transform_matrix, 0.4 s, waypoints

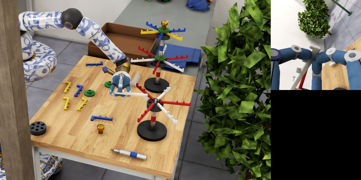R 667 -215 202, 24 -97 -6, -3 6 -100, 5, tips 0 -16 133, 6 5 132, -6 5 131. Base. Camera 1036 -1544 1132, -18 82 -55, 96 27 7
matrix: -0.971 -0.028 0.236 0.667 -0.237 0.056 -0.970 -0.215 0.014 -0.998 -0.061 0.202; gripper: 0.005; thumb: 0.000 -0.016 0.133; index: 0.006 0.005 0.132; middle: -0.006 0.005 0.131
base: 0.000 0.000 0.000

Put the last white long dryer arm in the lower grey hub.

matrix: -0.968 0.003 0.250 0.686 -0.250 0.057 -0.967 -0.210 -0.017 -0.998 -0.054 0.191; gripper: 0.000; thumb: 0.000 -0.003 0.124; index: 0.002 -0.007 0.126; middle: 0.006 -0.005 0.117
